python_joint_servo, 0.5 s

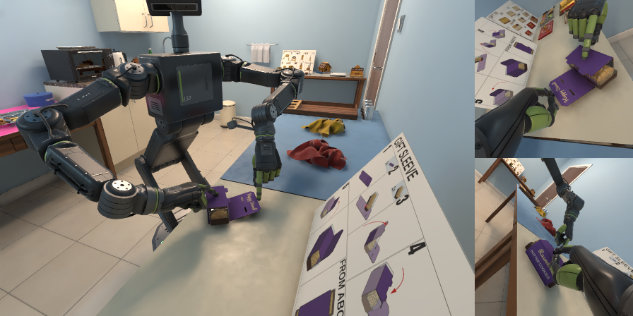R joints 55 69 -75 83 152 -57 -110, 464 -278 814, 24 44 -86, 5 88 46, 0, tips 33 78 94, 29 110 121, 5 40 64, -10 37 59, -22 37 55. L joints 84 15 -99 91 -117 54 -135, 487 -66 816, -8 4 -100, -74 66 9, 0, tips 33 -78 95, 28 -110 122, 6 -40 64, -10 -38 59, -22 -38 55. Torso joints 350. Base. Camera 893 -571 1232, -63 63 -45, 71 70 -2
right.servo_j([0.967, 1.197, -1.312, 1.445, 2.662, -0.998, -1.918])
right.gripper.move(0.000)
right.move_thumb(0.033, 0.078, 0.094)
right.move_index(0.029, 0.110, 0.121)
right.move_middle(0.005, 0.040, 0.064)
right.move_ring(-0.010, 0.037, 0.059)
right.move_little(-0.022, 0.037, 0.055)
left.servo_j([1.474, 0.264, -1.731, 1.591, -2.040, 0.938, -2.362])
left.gripper.move(0.000)
left.move_thumb(0.033, -0.078, 0.095)
left.move_index(0.028, -0.110, 0.122)
left.move_middle(0.006, -0.040, 0.064)
left.move_ring(-0.010, -0.038, 0.059)
left.move_little(-0.022, -0.038, 0.055)
torso.move(0.350)
base.move(0.000, 0.000, 0.000)

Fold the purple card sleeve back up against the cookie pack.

right.servo_j([0.971, 1.194, -1.323, 1.448, 2.631, -0.984, -1.912])
right.move_thumb(0.034, 0.078, 0.095)
right.move_index(0.029, 0.093, 0.126)
right.move_middle(0.005, 0.041, 0.064)
right.move_little(-0.021, 0.037, 0.055)
left.servo_j([1.559, 0.204, -1.691, 1.626, -1.977, 1.036, -2.330])
left.move_thumb(0.033, -0.078, 0.094)
left.move_index(0.034, -0.112, 0.120)
left.move_middle(0.006, -0.040, 0.063)
